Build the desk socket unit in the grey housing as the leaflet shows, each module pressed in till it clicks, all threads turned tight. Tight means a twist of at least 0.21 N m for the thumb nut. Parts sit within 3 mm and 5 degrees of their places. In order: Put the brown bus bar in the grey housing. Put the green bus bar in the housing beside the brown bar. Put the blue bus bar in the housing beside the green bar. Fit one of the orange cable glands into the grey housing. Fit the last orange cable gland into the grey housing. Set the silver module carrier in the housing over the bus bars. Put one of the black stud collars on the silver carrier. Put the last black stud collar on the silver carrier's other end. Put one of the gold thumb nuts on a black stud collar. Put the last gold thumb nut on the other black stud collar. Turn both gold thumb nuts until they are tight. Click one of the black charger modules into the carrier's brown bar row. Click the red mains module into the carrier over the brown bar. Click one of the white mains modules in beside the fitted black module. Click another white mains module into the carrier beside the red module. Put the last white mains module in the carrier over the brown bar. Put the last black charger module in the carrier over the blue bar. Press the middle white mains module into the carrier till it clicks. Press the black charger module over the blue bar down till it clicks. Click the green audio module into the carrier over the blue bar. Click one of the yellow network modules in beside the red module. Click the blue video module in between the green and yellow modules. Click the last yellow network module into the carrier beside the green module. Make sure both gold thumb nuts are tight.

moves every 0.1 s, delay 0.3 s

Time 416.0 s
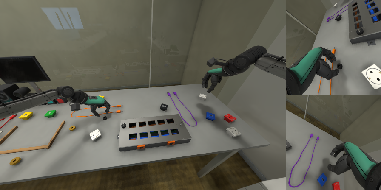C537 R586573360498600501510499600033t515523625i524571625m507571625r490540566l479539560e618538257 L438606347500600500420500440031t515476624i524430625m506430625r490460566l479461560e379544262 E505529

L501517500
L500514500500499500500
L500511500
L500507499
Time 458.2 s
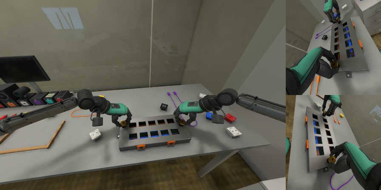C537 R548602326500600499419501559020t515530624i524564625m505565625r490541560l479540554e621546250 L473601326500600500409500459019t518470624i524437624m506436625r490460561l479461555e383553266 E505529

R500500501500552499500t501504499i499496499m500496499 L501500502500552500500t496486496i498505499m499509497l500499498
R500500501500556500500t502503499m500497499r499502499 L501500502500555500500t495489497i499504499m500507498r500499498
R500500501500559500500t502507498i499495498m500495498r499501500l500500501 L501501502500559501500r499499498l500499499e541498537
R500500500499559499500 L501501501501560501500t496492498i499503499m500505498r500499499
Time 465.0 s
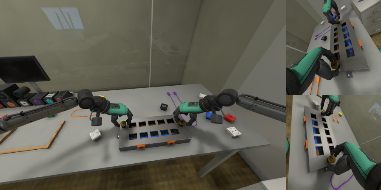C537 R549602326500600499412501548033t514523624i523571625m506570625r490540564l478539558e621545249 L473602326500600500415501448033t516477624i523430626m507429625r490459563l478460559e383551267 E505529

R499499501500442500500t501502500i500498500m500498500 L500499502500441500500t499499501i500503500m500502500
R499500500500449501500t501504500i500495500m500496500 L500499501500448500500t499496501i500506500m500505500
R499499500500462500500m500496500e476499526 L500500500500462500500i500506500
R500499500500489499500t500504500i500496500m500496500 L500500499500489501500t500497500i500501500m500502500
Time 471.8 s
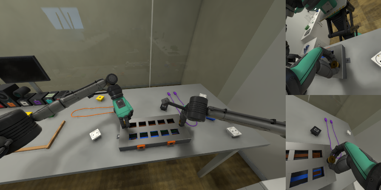C537 R548602326499600499554502584022t514529624i524566626m506564625r490543556l478542551e613549263 L473601326502600501453500588021t518471624i524435625m506435625r490457556l478458551e407559289 E505529

R499499500500485499500t501499500i500503500m500503500 L499500499500485501500t499503500i499499500m500497500
R500500500500470500500t501497500i500503500m500503500 L499500500500470500500t499504500i500497500m500497500
R501500500500454500500 L500500499499454500500t500503500
R501500499500443500500e531485457 L500500499499443500500
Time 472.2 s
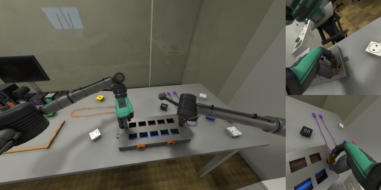C537 R548602326499600499567501574026t513526624i524568626m506567625r490543556l478542551e607550268 L474601326501600501469500595027t517474625i524432626m506433625r490457556l478458551e412555293 E505529

R501499499500439500500t501499500m500501500r500499504l500499504 L499499499499439499500t499500500m500499500r500501504l501502502
R500499499500441501500t501499500m500501500r500499503l500499503e519485467 L499498499500442499500i499500500m501499500l501503503
R501500500500447501500i499500500r500498507l501498506 L499500498500448499500r500503504l500502505
R501499501501453502500m500501500r500499504l500499503 L500499499500452499500t499500500r500501505l500501504
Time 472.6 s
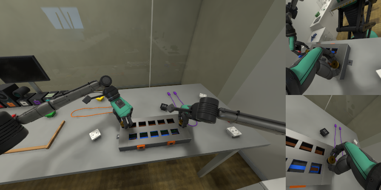C537 R548602326500600499508501600031t514524624i524571626m506569625r490543556l478542551e617547257 L473602326500600500417500556032t517477625i524429626m506430625r490457556l478458551e401557285 E505529

R501499501501455502500l500500503 L501499500500455499500r500501505
R501499501500456501500r500500502l500500502 L501499499500456499500r500500504l501500502
R500500501500455501500r500500502 L501500498500456499500l501500502
R500500501500453500500r500500502 L501500498499454499500r500500502e496506490
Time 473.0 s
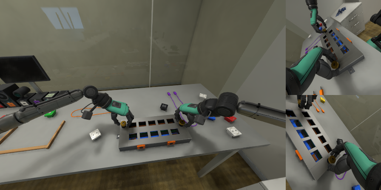C537 R548602326500600499439501580032t515523624i524571626m506570625r490541562l478540557e622542247 L473602326500600500401500486033t516477625i523429626m506430625r490460562l478461556e387554272 E505529

R500500500500451500500r500500502l501500501 L501500499499451499500r500500501l500500502e505523496
R499500500500447500500e479505534 L500500501500447500500e514534503
R499500500500443501500 L500500501500443500500
R499499501500443500500t500504500i500495500m500497500 L500498502500442500500t499495500i500505500m500504500
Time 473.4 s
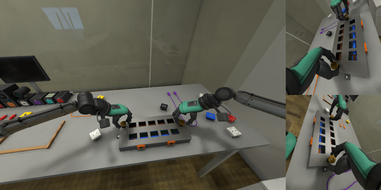C537 R549602326500600499404500527033t515523624i524571626m506571625r490541565l478539558e620544252 L474602326501600500428500430033t516477625i523429626m506429625r490460566l479461558e383553266 E505529

R500500500500452500500t500505500i500494500m500496500 L500499501500451500500i500506500m500505500
R500499500500470500500m500496500e480498522 L500500500499469501500t500495500m500505500
R500499500500497499500 L500500499499497501500t501493498i500503499m500502499
R500500500500523499500t501514496i499492497m500495498r500500499l500500499 L500500499500523501500t502479493i499508497m499508496r500500497l501499498
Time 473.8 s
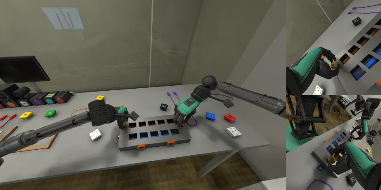C537 R548602326499600500412499452029t515525624i524568626m506569625r490541566l479540559e609547267 L474602326502600501498501400029t515475625i523432626m506431625r490460566l478461560e391566270 E505529

R501500499500544499500t502523493i498488496m500491497r500500497l500500497 L499500499500544501500t503470488i498513495m499514494
R501500499500555500500t503525491i498486496m500489496e532495461 L499500500500555501500t502468487i498514495m499515493r500500497l501500497
R500500500500557500500t504527489i498485495m500488495r500500497 L499500500501557500500t502467485i498515494m500516492r500500497l501500498e474468482
R500500500500554500500t505531487i498483494m499485494r500500497l501501498 L499499501501554499500i498515494l501500498
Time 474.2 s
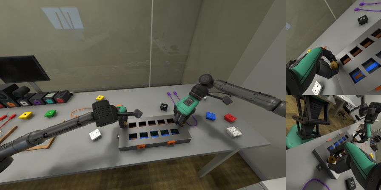C537 R548602326499600499410499457023t514528624i524565625m506566625r490541565l479540559e607546270 L474602326501600500493500400021t516471624i523436625m506434625r490460564l479461558e394569272 E505529

R500499500501550500500t506533485i497481493m499484493l501501498 L498499502501550499500t502467486i498516495m500518493r500500497l500500498
R500499500501547501500t505531487i497483494m499485494r500500497l501501498 L499499503501547499500t501469487i498514495m499517493l500500498
R500499500501545501500t505527490i497485495m500487495l500500498 L499499503501545500500t500471488i498513496m499515494r500499497l500500498
R500499500500544501500t504523491i497487495m500489495r500501497l500500498 L500500504500545500500t498476491i499510497m499511496r500499497l500499498
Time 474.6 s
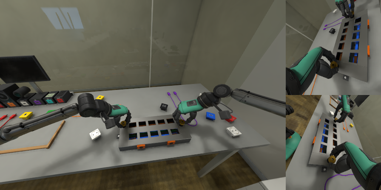C537 R549602326500600499405501532020t514530624i525564625m506566624r490540561l479540555e618544255 L474602325500600500425500434019t517470624i523438624m506435624r490460561l479460556e384558265 E505529

R499500500499544500500t504519493i497489496m500491496l500500498e500505498 L500500504500545500500t496482494i499507498m500508497l500499498
R500500501499547500500t504514496i498491498m500494498r500501498l500501498 L500500504500547499500t495486496i500505499m500506498r500499498l500499498
R500500501500551500500i498491497m500493497 L501500504501551500500t494490497i499504499m500504499
R500500501500555499500t505523492i498486496m500489496r499501499 L501500503501555500500t493491498i500503499r500499499l500499499e537503536
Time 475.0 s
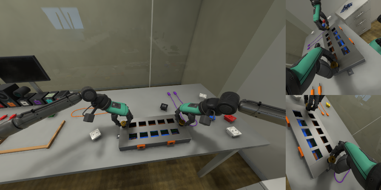C537 R548602326499600499443500582021t514530624i524565625m506566625r490541558l479541553e622542247 L473602325500600500400500491019t518471624i523437625m506435624r490459558l479460553e387559269 E505529

R500500501500559499500t504522492 L502501503500559500500r499499499e541496538
R500499501500560499500t503518494i498488497m500491497 L502500503500560500500t495491498
R500499501500551499500t501506498i499497499m500497499r501500500 L503500503500551500500t499497499i499501500m500502499r500500501e537490529
R500499501499538499500t500499500i500501500m500501500 L504500502500538500500t501501500i499500500m500500499r501501501l500501500e525483522
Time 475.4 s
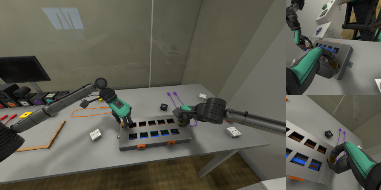C537 R548602326499600499511501599021t515530624i524565625m505566624r490542557l478541551e620546253 L473602326500600501419500559021t517471624i524437625m506435625r490458556l478459551e398562281 E505529

R500499500499521499500i500502500m500502500 L503500501500522500500t501502500i499500500m500499500e514485513
R500499500499507499500t501499500i500503500m500503500 L502499500500507500500t500502500i500500499m500498500
R501499499499490499500t501499500i500503500m500503500 L500499500500490500500t500502499i500499499m500497500e493495498
R501501499499475500500t500498500i500504500m500503500 L500500499499475500500t500503499i500498499m500496500
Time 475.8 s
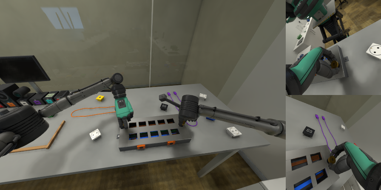C537 R548602326499600500568501573024t514527624i524565625m506567625r491542557l478542551e609551267 L473602326501600501470500595024t518473625i524434626m506434625r490459557l478459551e411557292 E505529

R501500499499458500500t500498500m500501500 L500500500499458500500t500503500m500498500
R501500500500445500500m500499500e531485460 L500499499500446500500
R501500499500440500500 L499499499500440500500t499501500i500498500r500501502l501500501
R500499498500440501500t500499500r499499502l500499501e522485463 L499499498500440499500i500499501l501501505
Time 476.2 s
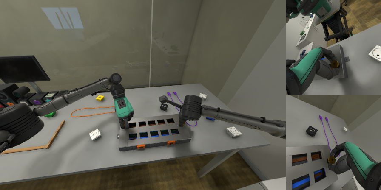C537 R548602326499600499552501585030t515525624i524569625m506570625r491542557l478542551e610551265 L474602326501600500451500587030t518476624i524432625m506430625r491459557l478459551e409555291 E505529

R500499500501445501500m500501500r500497503 L500499499500446498500t498500500m500499500r499501506
R501499501501451501500t500499500r500499506l500498505 L500499499500452498500r499500504
R501500501500455501500m501501501r500500504l500499504 L500499499500455499500r500500503l500500502
R501499501500455501500r500500503e498497505 L500499499499456499500r500500502l500500502
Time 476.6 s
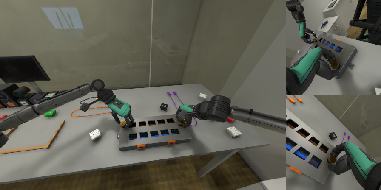C537 R548602326500600498473502596031t515524624i524571625m506569625r490541558l478541552e621545251 L473602326500600501403499524032t517477624i524430625m506430625r491460559l479460554e393555279 E505529

R500499501500455501500r500500502l500500502 L501499499499456499500i500499500r500500502
R500500501500454501500 L501500499499455499500r500500502l500500502e494503489
R500500500500452501500r500500502 L502500499500452500500r500500502e502520494
R500500500500449501500r499500503l501500503 L501500500500448500500e510533500
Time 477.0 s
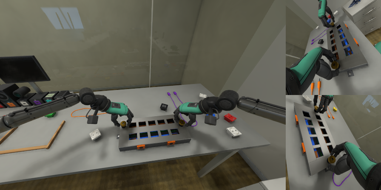C537 R549602326500600499421501561032t515523624i524571625m506570626r491540563l478540556e622543248 L473602326500600500408500461033t516477624i524430625m506429625r490460563l478460557e384552268 E505529

R500499501500444500500 L500499501500443500500
R499500501500441500500t500501501i500497500m500497500 L499500501500441500500t499499500i500503500m500501500l501501501
R499500500500449500500t500504501i500494500m500494500e468501538 L500499502500449500500t499496500i500506500m500504500
R499500500500461500500t500504500 L501500500500461500500
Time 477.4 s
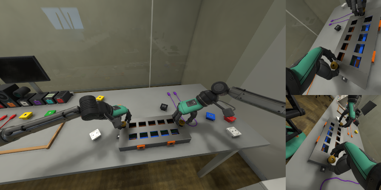C537 R549602326499600499400499496032t515523624i524571625m507570626r490540566l479539559e617546258 L474602326501600500454500411033t516477624i524429626m506429625r490460565l478460559e384558266 E505529

R500499500500478499500i499498499m500498499 L500500499499477501500t500496500i499504500m500504500
Rt501513496i499493498m499494497r500500498l500500498 L500500499t501498500m501500500
Rt502524492i498488496m499489495r500500497 Lt502486497i499507498m500506498r500499498l500499498
R501499500500500500500t504534485i497481493m499483492l501500497 L500500499500500501500t503474491i498513495m499512495r500500497l500500497
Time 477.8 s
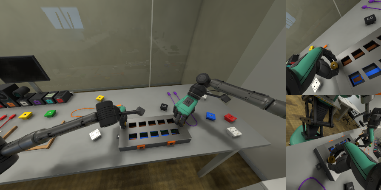C537 R548602326498600499423498436025t515527625i524567626m506566626r490540566l479539560e605547272 L474602326502600501516501401026t514475624i524434626m506432625r490460566l479461560e396569273 E505529

Rt504534485i497481493r500500497 Lt503468487i498516494m499515494r500500497l501500497
Rt504534485i497480493m500483493r500500497l501501498 Lr500500497l501500497
Rt503528489i498483494m500486494r500500497l500500498 L500499500t503468486i497517494m500516493r500500497
R500499499t502521493i498486496m500489496r500500497l500500498 Lt504465484i497519493m500518492r500500497l500500498
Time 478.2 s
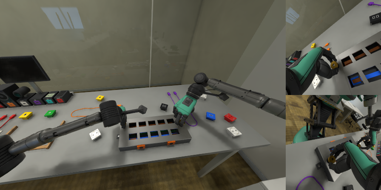C537 R548602326499600499425499434020t515530623i524566625m505564624r490540564l479540557e603547273 L474602326501600501520500402021t515471624i524436625m506434624r490460564l479461558e398570275 E505529

R500499499500505500500t502519494i498488497m500491497r500500497l500500498 L500499501500505500500t503469487i497517494m500517493r500500497l500500498
R501499499500517500500t502514496i498491498m501493498l500501498 L499499501500517500500t503472489i497515495m500515494l500500498
R501499499500532500500t502512497i499492498m501494498r500501497l500501498 L499499500500533500500t502476491i497511496m500511496r500499498l500499498
R501500499500548499500t502511497i499493498m501495498l500501498e530497467 L499500500500548500500t501481494i498508498m500509497r500499498l500499498
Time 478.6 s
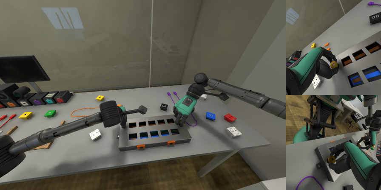C537 R548602326499600499425499434020t515530624i524566625m505564625r490540560l479540554e603547273 L474602326500600500520500402020t515471624i524438625m506434624r491460560l479461555e398571275 E505529

R501500499500556500500t503511497m500495498l500501498 L499500500501556500500t499485495i499506498m500507498
R501500499500557500500t503512497m500494498r500501499 L499500500501556500500t498487496m500506498r499499499l500499499e476471482
R501500499500554501500t504515496i498491498m499492497 L499500501501553499500t498488497i499506499l500499499
R501500499501550500500t505518494i498489497m499490496r500502499 L499500502501550499500t498486496i499507498r499498499
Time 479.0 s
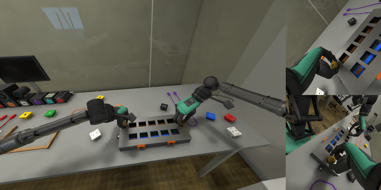C537 R548602326500600499402500479022t513529624i524566625m506565625r490541557l478541552e611547266 L474602326500600499469499405021t516472624i524437625m506434625r491459557l479460552e390565269 E505529

R500500499501546500500t505519494 L499500502501547499500t499476492i498510497m500510496
R500499499500545500500t504517494m500491496 L499500502501545500500t499474491i498511496m500511496
R500500499500545501500t504517495 L499500503500545500500t499473491i498512496m500512496
R499500499500545500500e501507497 L499500503500545500500t499474491
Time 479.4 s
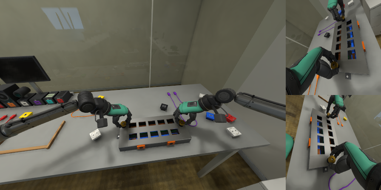C537 R549602326500600499414501550021t514530624i524566626m505565625r490542556l478542551e620545251 L473602326500600500414500450021t516473624i524438625m505435624r490458556l478459551e384557266 E505529

R499500499500547500500 L500500503501547499500t498475491i498511496m501511496
R499500500500551499500 L500500503501552499500t498480493i498509497m501508497l500499500
R499499500500556499500 L501500503501556500500t497485496i498507498m501506498e537501537
R499499500500560499500 L501501503500560501500t496489497i499506499m500505499
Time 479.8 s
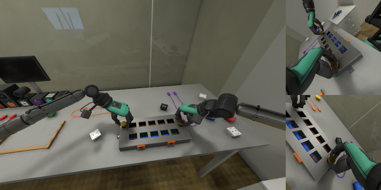C537 R548602326499600499460501591021t514530624i524566626m506565625r490543556l478542551e622544247 L473602326500600500400500510020t516471624i524438625m505435625r490458556l478459551e389559272 E505529

R499499500501558499500t503511497i498492498m500494498e468513543 L501500503500558501500t497493498i499504499m500503499e542493534
R499499501501548499500t501503500i500498500m500499500 L502500502500548500500t499498500i500502500m500501500
R499499501500534499500t500499500i500501500m500501500 L501500501501535500500t501501500i500500499m500500499e522486517
R499499500500518499500i500502500m500502500 L501501501500519500500t501502500i499500499m500499500
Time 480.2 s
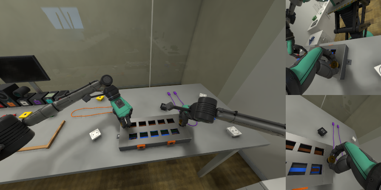C537 R548602326499600499536502593021t514530624i524566626m506564625r490543556l478542551e616550257 L473601326501600500437500578021t516472624i525436626m506434625r490457556l478458551e403560285 E505529

R499499500500504499500t501499500i500503500m500503500 L500500501500506501500t500502500i499500500m500498500
R500500500500489500500t501499500i500503500m500503500 L500500500500498500500t500502500i499499500m500497500
R500500500500474500500t501497500i500504500m500504500 L500500500500494500500t499504500i500496500m500496500r500501502l500501502
R501500500500459500500t501497499m500502500 L500500500500490500500t499503500i499496499r500501504l500501503
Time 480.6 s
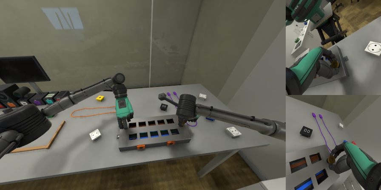C537 R548602326499600500570501571025t513527624i524567626m506566625r490543556l478542551e607553268 L473602326501600500473500596025t517473624i525433626m506433625r490457556l478458551e413557293 E505529

R501500499499450500500e530486463 L500500500500487500500i499496499m500499500l501502505
R501500499500445500500t501499500m500501500r500498503l500499501 L500499499500486500500i499499500r500501506l501501503
R500499499500445501500t501499501i500499500r500498506l501498505 L500500499500487500500
R500499499500447501500r500499504l500499504e515486474 L500500500500487500500r500501505l500500502
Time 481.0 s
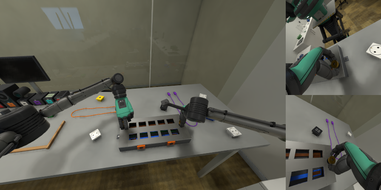C537 R548602326500600499535501594031t514524624i524571626m506570625r490543556l478542551e613551262 L473602326501600500464500593033t516477624i524429625m506429625r490458559l478459553e412557292 E505529

R501500500500450501500r500500503l500500504 L500500500500488500500r500500502
R501499501501453501500r500500502l500499504 L500499500500489499500r500500502e490497495
R501499501501455501500l501499504 L499499500500489499500l500500501
R501499501500454501500r500500502 L499500500500489500500
